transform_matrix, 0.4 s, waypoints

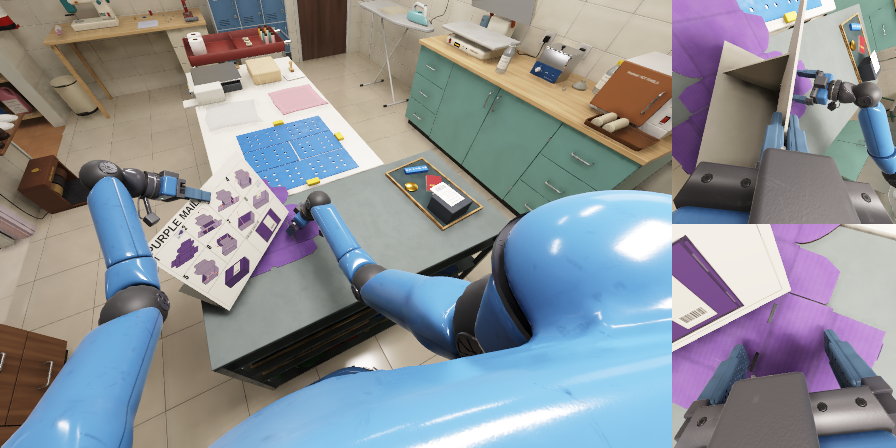R 694 -144 36, 43 25 -87, 49 -87 0, 94. L 715 110 278, 12 -69 -71, -60 -62 50, 7. Base. Camera 98 -31 817, 54 -25 -80, -42 -91 0
right matrix: 0.755 0.491 0.433 0.694 0.423 -0.871 0.249 -0.144 0.500 -0.005 -0.866 0.036; gripper: 0.094
left matrix: 0.789 -0.601 0.124 0.715 -0.366 -0.622 -0.692 0.110 0.493 0.501 -0.711 0.278; gripper: 0.007
base: 0.000 0.000 0.000

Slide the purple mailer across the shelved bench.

right matrix: 0.753 0.494 0.435 0.695 0.428 -0.869 0.247 -0.144 0.500 0.000 -0.866 0.016
left matrix: 0.791 -0.600 0.121 0.715 -0.364 -0.621 -0.694 0.109 0.492 0.505 -0.709 0.279; gripper: 0.004
